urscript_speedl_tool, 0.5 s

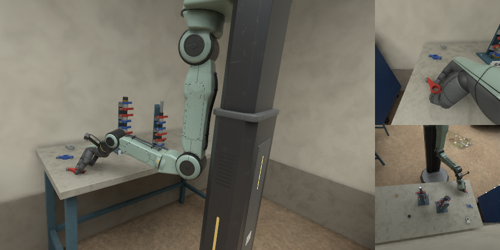R -463 447 904, -53 82 -24, -42 0 91, 18, tips 20 30 148, 21 80 150, 8 54 76, -13 52 68. Base. Camera 1205, 2 21 98, 100 -9 0

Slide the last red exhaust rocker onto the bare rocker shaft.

speedl(in_tool([0.010, 0.002, -0.015, 0.01, 0.00, -0.01]), a=5)
rq_move(202)
set_thumb([0.000, -0.003, 0.000])
set_index([-0.001, 0.006, -0.001])
set_middle([-0.001, -0.004, 0.024])
set_ring([0.000, -0.005, 0.021])
set_base([0.000, 0.000, 0.000])
